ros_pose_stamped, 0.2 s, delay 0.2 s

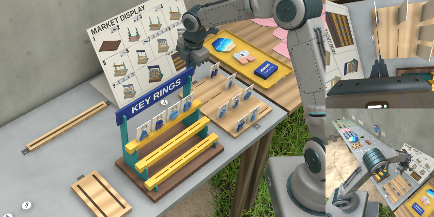R 382 -470 918, 3 -5 -100, -64 77 -6, 3. Base. Camera 516 672 1895, -2 -70 -71, -100 3 0
pose: {position: {x: 0.3821, y: -0.4699, z: 0.9176}, orientation: {x: -0.338, y: 0.941, z: -0.028, w: 0.008}}
gripper: {position: 0.0032}
base: {forward: 0.0000, left: 0.0000, turn_left: 0.000}

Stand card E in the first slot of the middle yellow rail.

pose: {position: {x: 0.3698, y: -0.4327, z: 1.0073}, orientation: {x: -0.338, y: 0.940, z: -0.037, w: 0.017}}
gripper: {position: 0.0002}
base: {forward: -0.0001, left: 0.0000, turn_left: 0.000}
